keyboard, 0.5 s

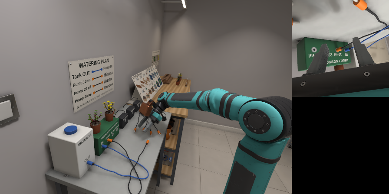R 11 489 766, -60 68 -42, 57 1 -82, 48. Camera 1420, 2 35 94, 100 -6 0

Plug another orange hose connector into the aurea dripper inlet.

> d76 f8 w50 i1 q27 l1
